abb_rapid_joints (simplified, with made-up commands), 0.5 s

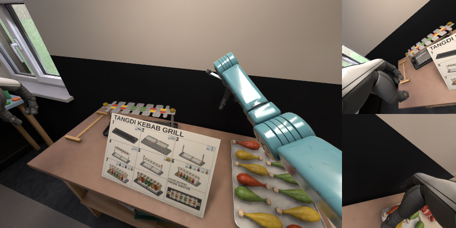R joints 80 13 -30 47 -3 -106 73, 662 -346 221, 0 0 -100, 29 -96 0, 71, tips 15 -12 123, 16 104 124, 6 43 74. L joints 102 73 -69 109 78 -84 35, 494 367 337, 0 0 -100, -100 1 0, 32, tips 15 -23 124, 24 -70 125, 6 -70 125. Torso joints 314. Base. Head -6 36. Camera 152 -10 565, 80 -8 -59, -10 -99 0
T_ROB_R: MoveAbsJ [79.7,12.8,-29.8,47.4,-3.4,-105.7,72.7], v10, fine, tool0;
T_ROB_R: g_MoveTo 70.9;
T_ROB_R: Set_thumb [15.3,-12.4,123.0];
T_ROB_R: Set_index [15.5,103.7,124.4];
T_ROB_R: Set_middle [6.0,43.4,74.1];
T_ROB_L: MoveAbsJ [102.2,72.8,-69.0,109.4,78.4,-83.9,35.1], v10, fine, tool0;
T_ROB_L: g_MoveTo 31.9;
T_ROB_L: Set_thumb [15.1,-23.2,124.2];
T_ROB_L: Set_index [23.7,-70.1,125.4];
T_ROB_L: Set_middle [6.1,-70.1,125.3];
Set_torso [313.9];
Set_base [0.0,0.0,0.0];
Set_head [-5.8,36.4];

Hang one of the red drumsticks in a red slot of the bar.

T_ROB_R: MoveAbsJ [69.1,22.0,-25.5,66.3,1.8,-105.7,66.5], v200, fine, tool0;
T_ROB_R: g_MoveTo 50.0;
T_ROB_R: Set_thumb [15.5,4.5,124.4];
T_ROB_R: Set_index [15.5,90.7,124.7];
T_ROB_R: Set_middle [6.6,43.2,74.7];
T_ROB_L: MoveAbsJ [102.2,72.8,-68.9,109.4,78.4,-83.9,35.0], v10, fine, tool0;
T_ROB_L: g_MoveTo 32.1;
T_ROB_L: Set_thumb [15.1,-23.0,124.2];
T_ROB_L: Set_index [24.0,-70.0,125.1];
T_ROB_L: Set_middle [6.0,-70.1,125.1];
Set_base [0.3,1.0,0.0];
